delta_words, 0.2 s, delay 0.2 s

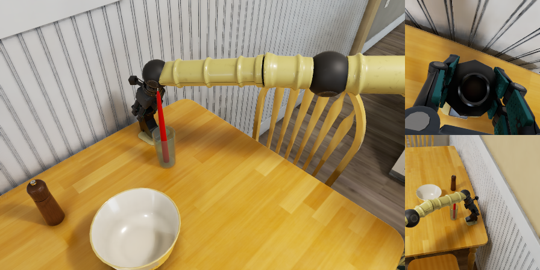R -212 726 874, -32 89 32, 70 0 71, 50. Camera 827, 0 70 72, 100 0 0

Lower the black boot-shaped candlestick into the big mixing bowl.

R left 3 up 45 near 6 ccw 4 close 14
